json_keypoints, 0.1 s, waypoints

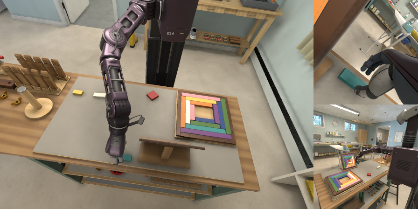R 691 -289 58, 0 1 -100, 98 -22 0, 31, tips 12 17 105, 20 61 106, 5 62 105, -8 34 56, -18 33 50. Base. Camera 890 -224 665, -58 13 -81, 10 99 9
{"arm": {"points": [691.1, -290.1, 177.8, 666.3, -283.8, 57.8, 716.4, -295.2, 57.9], "thumb": [12.4, 17.3, 104.5], "index": [20.3, 61.0, 105.8], "middle": [5.0, 61.6, 105.5], "ring": [-8.4, 33.8, 55.7], "little": [-17.7, 33.3, 49.9]}, "base": [0.0, 0.0, 0.000]}

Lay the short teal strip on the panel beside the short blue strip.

{"arm": {"points": [693.1, -286.5, 161.8, 667.9, -280.0, 41.8, 718.8, -291.6, 41.9], "thumb": [12.7, 16.7, 104.5], "index": [20.3, 60.9, 105.9], "middle": [4.9, 62.0, 105.5], "ring": [-8.4, 33.9, 54.7], "little": [-17.9, 33.4, 49.6]}, "base": [0.1, 0.3, 0.000]}
